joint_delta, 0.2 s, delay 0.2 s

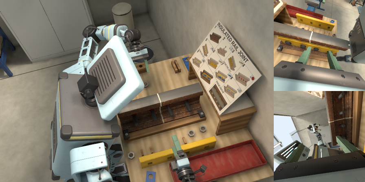R joints 109 81 -90 113 0 58 -7, 417 -232 296, 0 100 0, 0 0 -100, 110. L joints 134 78 -88 123 -45 70 -44, 382 228 304, 1 -71 -70, -100 -2 1, 55. Torso joints 408. Base. Camera 262 -666 1316, 5 61 -79, 97 -23 -12

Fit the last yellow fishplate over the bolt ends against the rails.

R500500500501500499500500 L500501500500500501499500 B516441502
